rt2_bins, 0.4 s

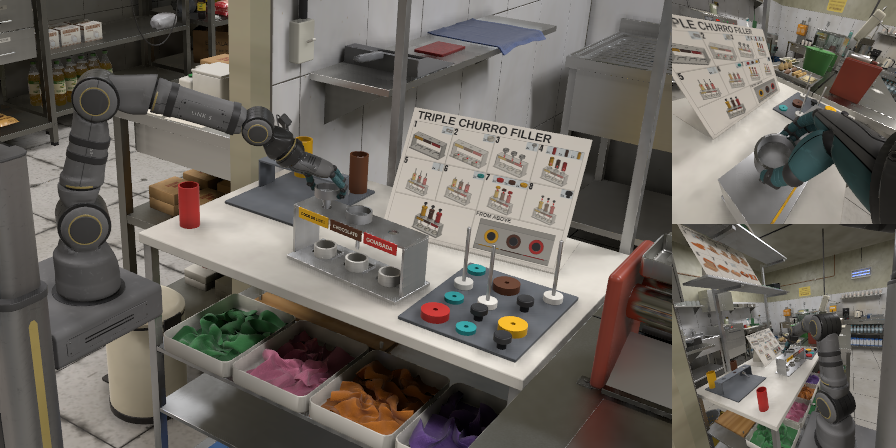R 430 -339 168, 51 11 -85, 22 -97 0, 48, tips 13 9 105, 17 70 105, 3 70 105. Base. Camera -1011 -1387 890, 74 53 -41, 59 -81 3

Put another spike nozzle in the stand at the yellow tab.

0 128 128 117 128 128 128 148 128 128 128 128 128 128 128 128 128 128 128 128
